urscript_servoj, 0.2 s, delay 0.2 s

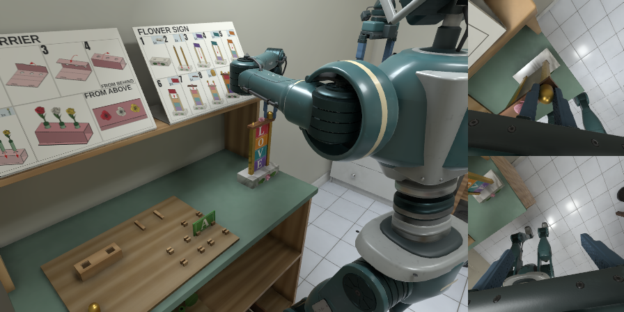R joints 143 51 -112 112 -53 98 -123, 354 -219 465, 0 0 -100, 0 -100 0, 110. L joints 91 6 -90 57 -90 90 -161, 564 20 256, 0 0 -100, -53 -85 0, 23. Torso joints 444. Base. Camera -320 621 639, 79 -40 -47, -45 -89 1
servoj([2.5030, 0.8923, -1.9634, 1.9613, -0.9217, 1.7023, -2.1450]) # right
rq_move(0) # right
servoj([1.5808, 0.1055, -1.5716, 1.0009, -1.5645, 1.5743, -2.8048]) # left
rq_move(202) # left
set_torso([0.444])
set_base([0.000, 0.000, 0.0000])

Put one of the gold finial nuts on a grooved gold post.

servoj([1.5782, 0.1066, -1.5731, 1.0039, -1.5661, 1.5710, -2.8028]) # left
rq_move(170) # left
